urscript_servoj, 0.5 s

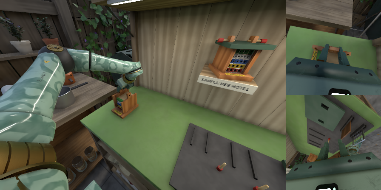R joints 115 78 -98 87 -96 111 -155, 462 -423 1038, 1 47 -88, -76 -57 -31, 31. L joints 129 51 -132 93 -143 114 86, 533 476 1011, 4 63 -77, 100 -7 0, 30. Torso joints 285. Base. Head 34 34. Camera 161 49 1338, 68 46 -57, 56 -83 0
servoj([2.0115, 1.3534, -1.7149, 1.5234, -1.6724, 1.9424, -2.7079]) # right
rq_move(184) # right
servoj([2.2552, 0.8823, -2.3005, 1.6171, -2.4932, 1.9852, 1.4948]) # left
rq_move(187) # left
set_torso([0.285])
set_base([0.000, 0.000, 0.0000])
set_head([0.5894, 0.6020])

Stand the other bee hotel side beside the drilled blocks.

servoj([2.2210, 0.8867, -2.2933, 1.6189, -2.5015, 1.9641, 1.5239]) # left
rq_move(210) # left
